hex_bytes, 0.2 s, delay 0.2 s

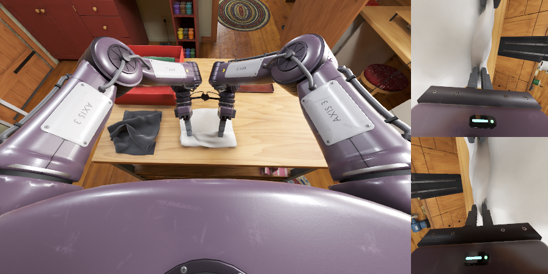R 67 567 312, -14 68 -72, 0 72 69, 11. L -70 570 318, 14 69 -71, 0 -71 -70, 8. Base. Head 0 63. Camera 604, 0 89 46, 100 0 0

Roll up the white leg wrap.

7FA8358317E980A7FAEBA8067B580C82880380DF28800800800800800
